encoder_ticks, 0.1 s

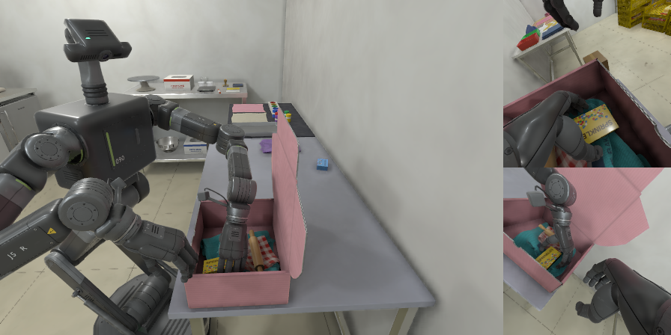R joints 34 68 -16 122 76 -77 10, 419 -298 187, 0 1 -100, 87 49 1, 39, tips 15 20 124, 21 73 125, 4 74 125, -12 74 121, -27 76 109. L joints 77 5 -89 70 92 -53 -4, 457 -143 45, -26 -1 -97, -36 93 9, 76, tips 15 -1 124, 21 -92 126, 4 -91 125, -12 -92 122, -28 -93 108. Torso joints 282. Base. Camera 707 -624 635, -28 84 -46, 95 31 0
2440,2819,1862,3441,2913,1168,2159,39,15,20,124,21,73,125,4,74,125,-12,74,121,-27,76,109,2925,2101,1041,2842,3090,1440,2000,76,15,-1,124,21,-92,126,4,-91,125,-12,-92,122,-28,-93,108,282,0,0,2048

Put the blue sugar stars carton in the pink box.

2440,2819,1862,3441,2913,1168,2159,38,15,20,124,21,73,125,4,74,125,-12,74,122,-27,76,109,2927,2104,1042,2846,3091,1437,2002,75,15,-2,125,21,-92,126,4,-91,125,-12,-92,122,-28,-93,108,282,0,0,2048
